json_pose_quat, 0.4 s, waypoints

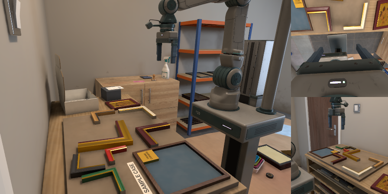R 398 -69 324, 0 0 -100, 0 -100 0, 110. Base. Camera 873 681 404, -43 -86 -28, -90 44 2
{"arm": {"position": [0.398, -0.069, 0.324], "rotation": [0.000, -1.000, 0.000, 0.000], "gripper": 0.110}, "base": [0.000, 0.000, 0.000]}

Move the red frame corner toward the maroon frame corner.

{"base": [0.011, 0.000, -0.003]}
